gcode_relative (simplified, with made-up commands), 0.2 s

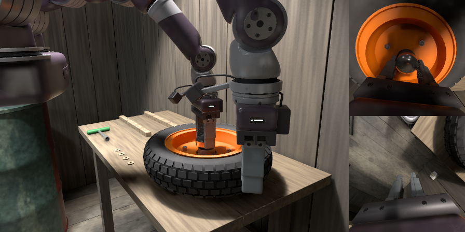R 385 -423 175, 0 0 -100, 57 82 0, 23. L 484 -101 114, 1 0 -100, 15 99 0, 54. Base. Camera 142 -721 380, 36 89 -27, 92 -39 -4

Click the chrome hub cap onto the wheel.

T2 G91 G1 X0.5 Y0.4 Z-8.8 A0.0 B0.0 C0.0 S45.6
